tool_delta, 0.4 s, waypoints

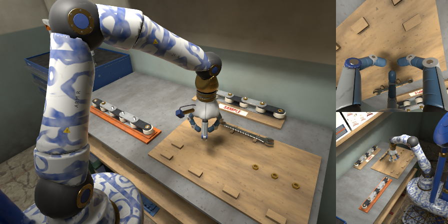R 96 458 504, 0 100 1, 17 -1 99, 27, tips 0 -22 132, 19 10 133, -18 11 133. Base. Camera 542, -4 58 82, 100 7 0

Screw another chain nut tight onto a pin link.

R353438520501499447501t500500500i501500500m500500500 B500500500
